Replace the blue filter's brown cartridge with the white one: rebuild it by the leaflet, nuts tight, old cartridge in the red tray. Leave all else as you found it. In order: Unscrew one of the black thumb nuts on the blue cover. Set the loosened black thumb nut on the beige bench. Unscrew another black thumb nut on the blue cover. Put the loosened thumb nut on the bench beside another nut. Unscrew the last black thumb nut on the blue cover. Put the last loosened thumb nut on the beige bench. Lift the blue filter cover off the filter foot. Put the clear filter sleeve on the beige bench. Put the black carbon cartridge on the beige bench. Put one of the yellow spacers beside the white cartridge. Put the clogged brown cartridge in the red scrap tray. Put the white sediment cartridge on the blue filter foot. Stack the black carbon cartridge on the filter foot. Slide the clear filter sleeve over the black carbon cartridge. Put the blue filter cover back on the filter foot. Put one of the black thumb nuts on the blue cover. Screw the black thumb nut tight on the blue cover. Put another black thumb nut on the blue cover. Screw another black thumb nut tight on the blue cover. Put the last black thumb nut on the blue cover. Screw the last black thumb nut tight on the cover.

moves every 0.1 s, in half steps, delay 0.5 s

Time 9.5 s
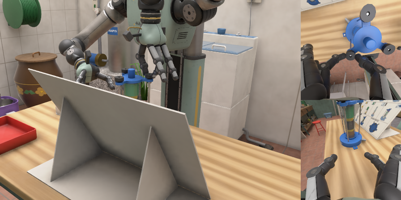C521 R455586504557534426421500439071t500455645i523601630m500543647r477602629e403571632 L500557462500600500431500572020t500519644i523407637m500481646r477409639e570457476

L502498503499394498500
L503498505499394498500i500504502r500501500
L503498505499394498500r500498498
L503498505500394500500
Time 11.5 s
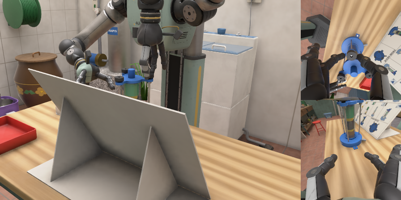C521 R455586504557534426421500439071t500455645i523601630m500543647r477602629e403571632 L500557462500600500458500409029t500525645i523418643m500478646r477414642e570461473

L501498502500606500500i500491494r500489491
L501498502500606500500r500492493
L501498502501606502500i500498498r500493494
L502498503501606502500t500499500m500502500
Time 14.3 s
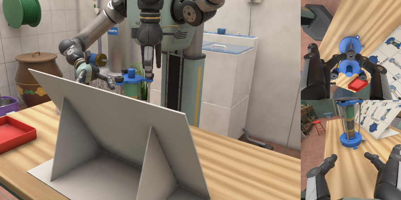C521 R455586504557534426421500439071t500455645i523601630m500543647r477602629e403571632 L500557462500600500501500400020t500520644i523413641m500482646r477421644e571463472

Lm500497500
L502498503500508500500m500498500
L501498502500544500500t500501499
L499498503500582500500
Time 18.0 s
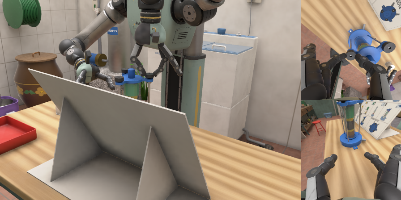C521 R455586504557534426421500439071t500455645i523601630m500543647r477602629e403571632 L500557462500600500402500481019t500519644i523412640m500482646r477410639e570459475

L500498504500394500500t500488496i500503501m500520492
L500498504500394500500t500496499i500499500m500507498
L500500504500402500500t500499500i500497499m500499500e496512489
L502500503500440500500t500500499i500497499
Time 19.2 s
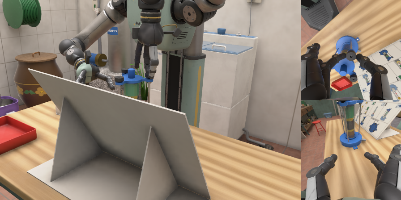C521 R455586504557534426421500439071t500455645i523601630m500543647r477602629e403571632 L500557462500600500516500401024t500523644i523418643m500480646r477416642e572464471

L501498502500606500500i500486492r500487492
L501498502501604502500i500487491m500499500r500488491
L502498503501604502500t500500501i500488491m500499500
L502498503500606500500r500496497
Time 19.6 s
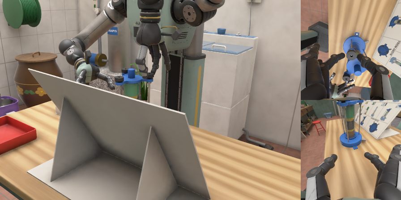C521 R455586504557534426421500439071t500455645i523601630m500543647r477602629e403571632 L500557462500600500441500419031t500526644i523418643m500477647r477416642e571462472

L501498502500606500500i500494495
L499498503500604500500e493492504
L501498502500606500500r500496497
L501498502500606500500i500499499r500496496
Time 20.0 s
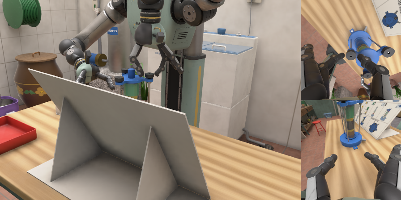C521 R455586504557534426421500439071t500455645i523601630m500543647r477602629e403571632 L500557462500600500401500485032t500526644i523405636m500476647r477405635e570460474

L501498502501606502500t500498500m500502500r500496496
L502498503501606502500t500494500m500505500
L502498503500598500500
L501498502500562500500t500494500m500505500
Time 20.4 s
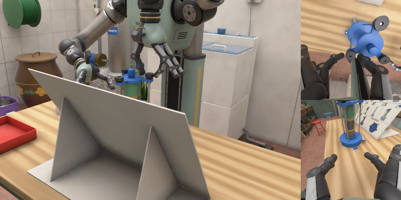C521 R455586504557534426421500439071t500455645i523601630m500543647r477602629e403571632 L500557462500600500420500560032t500526645i523398630m500476647r477402634e569457476

L499498503500514500500t500498499m500504499
L499498503500458500500t500493497i500504503m500513495r500503503
L499498503500416500500t500486494i500506505m500523490r500505504
L502498503500398500500t500483493i500506505m500527488r500506505
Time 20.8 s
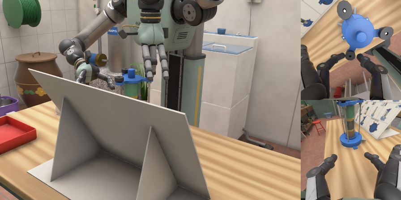C521 R455586504557534426421500439071t500455645i523601630m500543647r477602629e403571632 L500557462500600500486500599027t500523645i523398629m500478647r477398630e569454478

L502498503498396501500t500483492i500506505m500529486r500506505e506516485
L502498503497394499500t500481492i500506505m500530486r500506505
L502498503499394498500i500507505r500507505
L502498503500394500500i500507504r500507505
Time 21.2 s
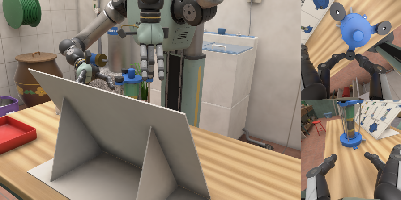C521 R455586504557534426421500439071t500455645i523601630m500543647r477602629e403571632 L500557462500600500482500598022t500520644i523400631m500480646r477399630e568454479

L502498503500394500500i500507504r500507504
L503498505500394500500i500507504r500507504
L503498505500394500500i500507504r500506503e500516488
L503498505499396498500i500507504r500506503
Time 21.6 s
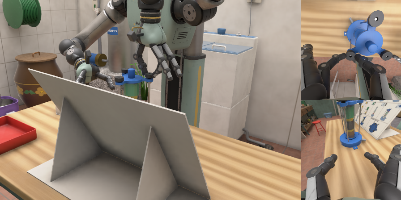C521 R455586504557534426421500439071t500455645i523601630m500543647r477602629e403571632 L500557462500600500418500557019t500519644i523406636m500481646r477406636e569456476

L501498506499394498500i500506503r500506503
L501498506500394500500
L501498506500394500500
L501498506500396500500t500482492m500528487r500503501
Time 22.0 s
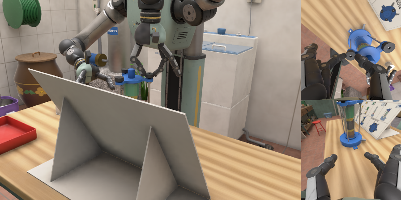C521 R455586504557534426421500439071t500455645i523601630m500543647r477602629e403571632 L500557462499600500402499481019t500519644i523415641m500482646r477414641e570459474

L501498506500396500500t500486495m500521492r500501500e499514489
L501498506500394500500t500495499m500507498
L500498504502400499500t500499500m500499500r500498499
L500498504502438499500t500500499
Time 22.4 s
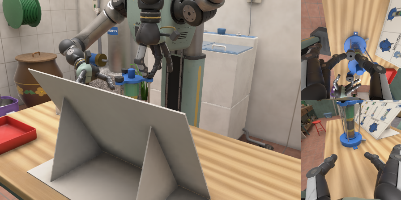C521 R455586504557534426421500439071t500455645i523601630m500543647r477602629e403571632 L500557462499600500445499416019t500519644i523421645m500482646r477420644e571461473

L500498504500478500500t500500499m500499499
Lt500500499
Lt500502500m500497500
L502498503500508500500
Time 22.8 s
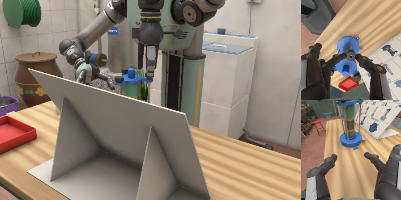C521 R455586504557534426421500439071t500455645i523601630m500543647r477602629e403571632 L500557462500600499520499402021t500521645i523422645m500482646r477422645e572464471

L501498502500544500500t500502500
L501498502500584500500
L499498503500602500500m500499500
L499498503500606500500t500499500e495494503
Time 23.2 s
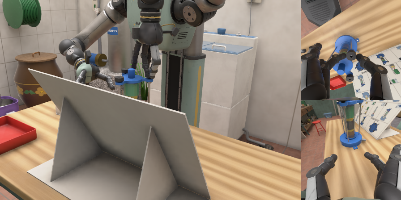C521 R455586504557534426421500439071t500455645i523601630m500543647r477602629e403571632 L500557462500600500537500407024t500523644i523422645m500481645r477421644e572464471

L501498502500606500500t500499500
L501498502500604500500t500501500i500488494m500499500r500490495
L501498502500606500500i500486492r500486492
L502498503500606500500i500486492m500499500r500486492
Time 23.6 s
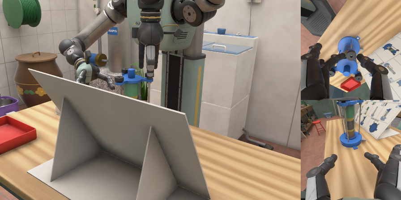C521 R455586504557534426421500439071t500455645i523601630m500543647r477602629e403571632 L500557462500600500496500400029t500525645i523422645m500478646r477421644e571463471

L502498503501606502500i500489492r500488491
L501498502500606500500i500490492m500499500r500490493
L499498503500606500500i500495496r500493494e492492502
L499498503500604500500i500492493r500495496
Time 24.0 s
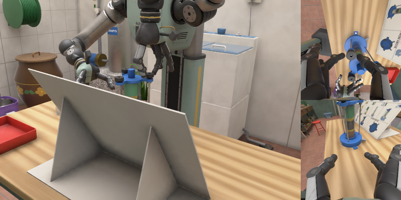C521 R455586504557534426421500439071t500455645i523601630m500543647r477602629e403571632 L500557462500600500426500432029t500525645i523416643m500477646r477416642e571461473

L501500502500606500500
L502498503500606500500i500496496
L502498503500604500500i500497497
L501498502500606500500t500499500i500498498
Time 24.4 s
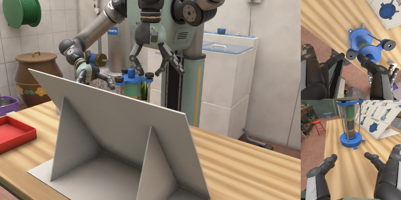C521 R455586504557534426421500439071t500455645i523601630m500543647r477602629e403571632 L500557462500600500400500505031t500526645i523404635m500476646r477401632e570458475

L501498502500606500500t500496500m500504500
L501498502501600502500
L501498502500562500500t500496500
L501498502500514500500t500496500m500499500
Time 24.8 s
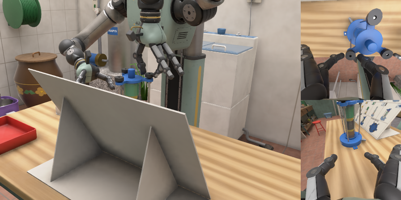C521 R455586504557534426421500439071t500455645i523601630m500543647r477602629e403571632 L500557462500600500433500575032t500526645i523400631m500476646r477398629e569456476

L502498503500458500500t500499500m500503499
L502498503500416500500t500492497i500500499m500515495r500504503e504516486
L501498502500398500500t500485494i500503502m500527489r500506505
L499500503500396500500t500481492i500505504m500530486r500506505
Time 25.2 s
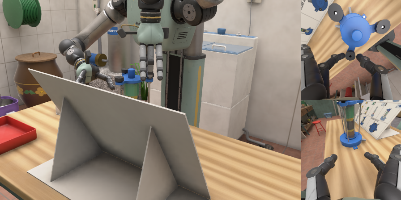C521 R455586504557534426421500439071t500455645i523601630m500543647r477602629e403571632 L500557462500600500500500600027t500523645i523400632m500478646r477398629e568453479

L500498504500394500500i500505504m500528487r500506505
L500498504499394498500t500482493i500504503m500529487r500506505
L502498503499394498500r500507505
L502498503500394500500i500502501r500507504
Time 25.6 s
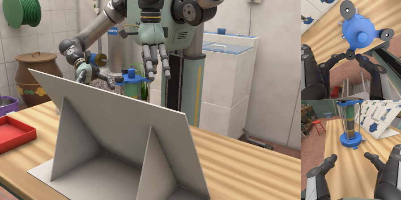C521 R455586504557534426421500439071t500455645i523601630m500543647r477602629e403571632 L500557462500600500463500593021t500520644i523402633m500480646r477400631e569455478

L502500503498394501500i500502501r500506504
L502500503499396498500r500507504e499514487
L500500504499396498500i500504502r500507504
L500500504500394500500t500481492i500505503r500504502
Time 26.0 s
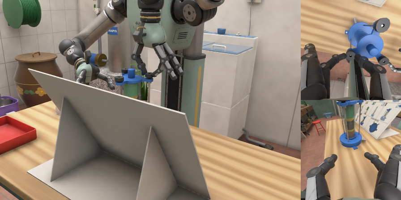C521 R455586504557534426421500439071t500455645i523601630m500543647r477602629e403571632 L500557462500600500408500539019t500519644i523409638m500482645r477406637e570457476

L502498503500394500500i500505503r500503502
L502500503500394500500i500504502r500503501
L500500504500394500500
L500500504500394500500t500485495m500521491r500501500
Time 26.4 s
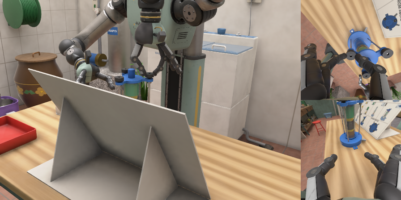C521 R455586504557534426421500439071t500455645i523601630m500543647r477602629e403571632 L500557462500600500407500462019t500519644i523411640m500482646r477414642e571460474

L502500503502394499500t500495499i500499500m500508498r500498499e496512489
L503500505502404499500t500501500i500498499m500499500
L500500504500438500500
L500500504500484500500t500500499r500499500
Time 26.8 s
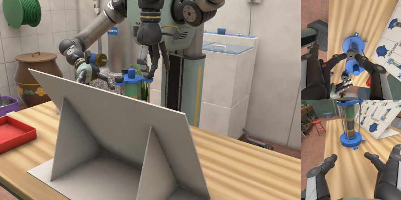C521 R455586504557534426421500439071t500455645i523601630m500543647r477602629e403571632 L500557462499600499462499407019t500519644i523417643m500482646r477419644e571462472

L502500503500540500500t500500499m500499500
L502500503500584500500t500502500m500497500
L500498504500604500500t500502500m500497500
L499498503500606500500e493494504
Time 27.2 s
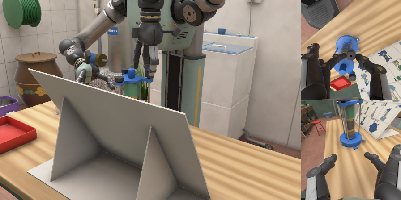C521 R455586504557534426421500439071t500455645i523601630m500543647r477602629e403571632 L500556462500600500533500406022t500521645i523416643m500481646r477419644e572464471

L499498503500606500500
L499498503500606500500
L501496502500606500500i500495497r500494497
L501498502500604500500i500494496m500499500r500493496
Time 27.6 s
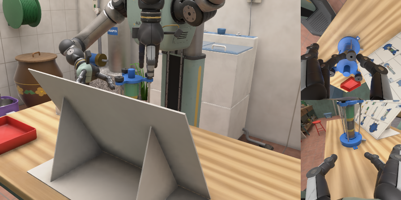C521 R455586504557534426421500439071t500455645i523601630m500543647r477602629e403571632 L500557462500600500496500400026t500524644i523416642m500479646r477418644e572463471

L501498502500606500500i500494496r500494496
L501498502500606500500t500501500i500491494r500492494e496492505
L501498502501604502500i500490493m500499501r500491494
L501498502501606502500i500490493r500490493
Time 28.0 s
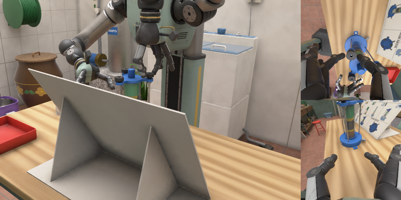C521 R455586504557534426421500439071t500455645i523601630m500543647r477602629e403571632 L500557462500600500426500433029t500524644i523416642m500478646r477418644e571461473

L502498503500606500500t500501501i500493494
L500498504500606500500m500499500r500495496
L499498503500606500500i500497498r500495496
L501498502500608500500t500499500m500502500r500494495
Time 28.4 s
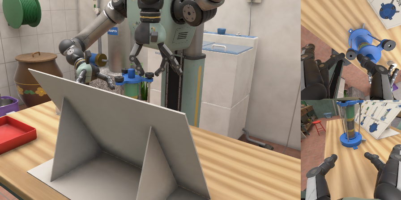C521 R455586504557534426421500439071t500455645i523601630m500543647r477602629e403571632 L500557462500600500400500505030t500525644i523407637m500477646r477412640e570459475

L501498502500604500500t500495500m500505500e494492506
L502498503500596500500t500494500r500497497
L501498502500562500500i500499499m500505500
L501498502500516500500t500498499m500504499
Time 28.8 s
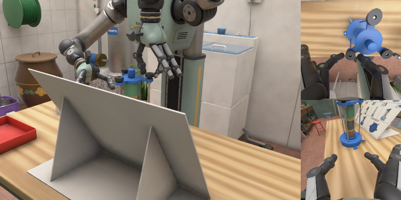C521 R455586504557534426421500439071t500455645i523601630m500543647r477602629e403571632 L500557462500600500433500575032t500526645i523399630m500476647r477403634e569456477

L499498503500460500500t500493497i500501500m500514495r500501500
L499498503500416500500t500485494i500503503m500525489r500502502
L502498503500396500500t500481492i500506505m500530485r500505504
L502498503498394501500i500506505m500530486r500505504
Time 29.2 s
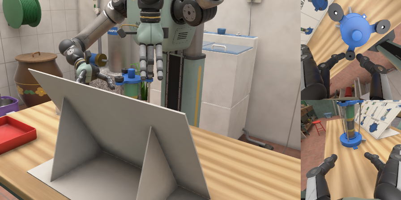C521 R455586504557534426421500439071t500455645i523601630m500543647r477602629e403571632 L500557462500600500500500600026t500522645i523399631m500478647r477399630e568454479

L502498503498396501500t500481492i500506505m500530485r500506504
L502498503500394500500i500506504r500505504
L502498503500394500500r500504503
L503498505499394498500i500502501r500505503e499514487
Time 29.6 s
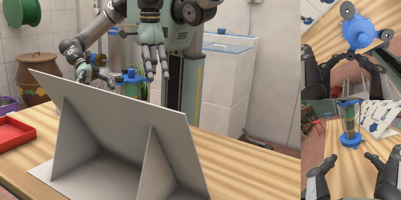C521 R455586504557534426421500439071t500455645i523601630m500543647r477602629e403571632 L500557462500600500463500593020t500519644i523402634m500481646r477403634e568455478

L501498506499394498500r500503502
L501498506500394500500
L501498506500394500500r500502501
L503498505500394500500r500501501
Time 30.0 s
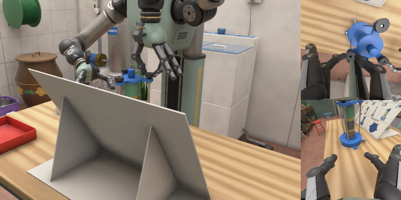C521 R455586504557534426421500439071t500455645i523601630m500543647r477602629e403571632 L500557462499600500408499539019t500519644i523411640m500481646r477409639e570457476

L501498506500394500500
L501498506500394500500m500530486r500501500
L501498506502394499500r500499499e495512487
L501498506502394499500t500486495i500496498m500523491
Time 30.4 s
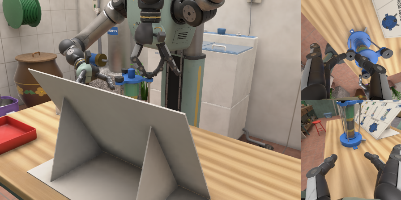C521 R455586504557534426421500439071t500455645i523601630m500543647r477602629e403571632 L500557462499600500407499462019t500519644i523416643m500482646r477412641e571460474

L500498504499396498500t500495498i500499499m500508497r500498499
L500498504499402498500t500499500i500501500m500499500r500501501
L500498504500438500500t500500499i500501501r500501501
Lt500500499i500503502m500499500
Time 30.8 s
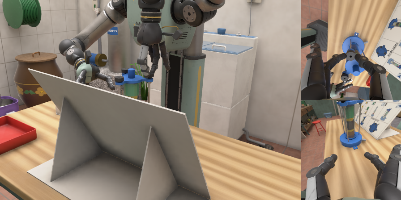C521 R455586504557534426421500439071t500455645i523601630m500543647r477602629e403571632 L500557462499600500462499407019t500519644i523416643m500482646r477414642e572462473

L500498504500496500500m500499500
Lt500502500i500497499m500496500r500497498
Lt500503500i500495497
L502498503500508500500
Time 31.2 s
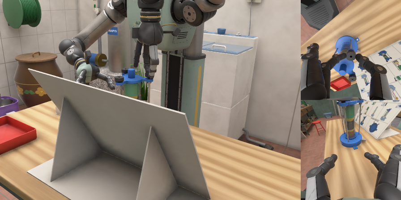C521 R455586504557534426421500439071t500455645i523601630m500543647r477602629e403571632 L500556462500600499533499406022t500521645i523416643m500481646r477413641e571464471

L501498502500544500500
L501498502500584500500i500498499r500499499
L501498502500602500500i500493495r500493495e497496502
L501498502500606500500t500500501
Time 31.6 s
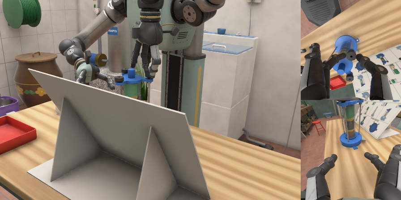C521 R455586504557534426421500439071t500455645i523601630m500543647r477602629e403571632 L500556462500600500538500407027t500523644i523415643m500479646r477412641e572464471

L501500502500606500500i500493494r500492494
L501498502500606500500t500501501i500492494m500499500r500494495
L499498503500606500500i500492493r500495496
L499498503500606500500r500496496
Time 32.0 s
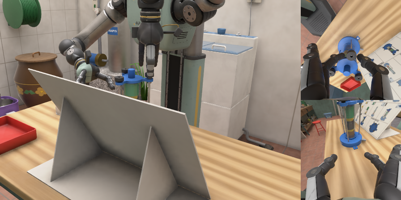C521 R455586504557534426421500439071t500455645i523601630m500543647r477602629e403571632 L500556462500600500497500400031t500525644i523412641m500477646r477410639e571463471

L502498503501606502500i500496497
L502498503500604500500e497494504
L501498502500606500500r500498498
L501498502500606500500
